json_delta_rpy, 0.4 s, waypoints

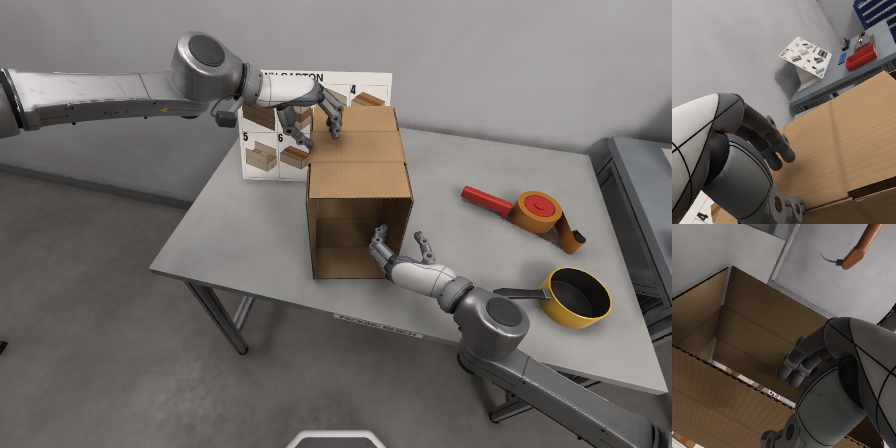R 514 -130 945, 99 1 -17, -1 100 0, 55, tips 13 16 134, 24 87 136, 7 87 136, -11 87 131. L 654 28 1089, 10 -36 -93, -25 90 -37, 35, tips 14 -25 134, 25 -76 135, 7 -77 135, -11 -77 131. Base. Head 0 52. Camera 129 0 1485, 62 0 -79, 0 -100 0

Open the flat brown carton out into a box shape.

{"right": {"position": {"x": 17.7, "y": -0.3, "z": -3.3}, "rotation": {"roll": 0.0, "pitch": 0.1, "yaw": 0.0}, "grip": 0.43, "thumb": {"thumb_x": 0.9, "thumb_y": 4.0, "thumb_z": -0.1}, "index": {"index_x": 0.0, "index_y": -6.9, "index_z": -0.5}, "middle": {"middle_x": 0.0, "middle_y": -7.3, "middle_z": -0.1}, "ring": {"ring_x": 0.0, "ring_y": -6.3, "ring_z": 0.0}}, "left": {"position": {"x": 0.0, "y": 1.2, "z": -5.0}, "rotation": {"roll": -0.3, "pitch": 0.1, "yaw": 0.0}, "grip": 0.41, "thumb": {"thumb_x": -1.0, "thumb_y": 7.2, "thumb_z": 1.8}, "middle": {"middle_x": 0.0, "middle_y": 0.2, "middle_z": 0.5}, "ring": {"ring_x": 0.0, "ring_y": 0.1, "ring_z": 0.0}}}
